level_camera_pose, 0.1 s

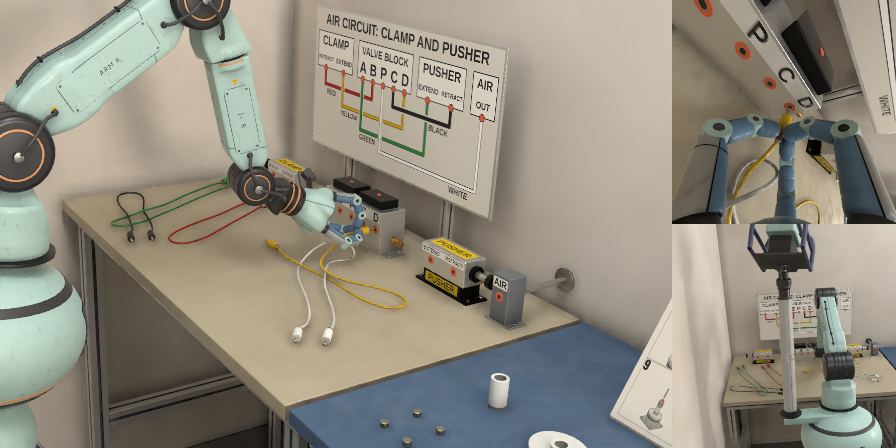R 72 615 1674, 81 47 35, 56 -42 -72, 7, tips 0 -14 133, 7 4 130, -9 10 134. Base. Camera 671, 2 34 94, 100 -4 0
R518654669581547535556458428007t500500500i500500500m500500500 B500500500

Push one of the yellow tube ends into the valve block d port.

R519654669582545536555458428000t500506496i496498498m507493494
